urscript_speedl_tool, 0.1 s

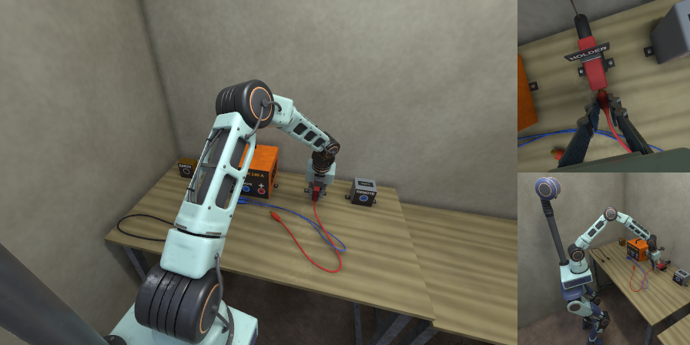R 222 642 700, 7 97 24, 96 0 -27, 20. Base. Camera 700, -1 60 80, 100 1 0

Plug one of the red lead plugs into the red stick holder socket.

speedl(in_tool([0.037, -0.005, 0.011, 0.00, 0.00, 0.00]), a=5)
rq_move(254)
set_base([0.000, 0.000, 0.00])
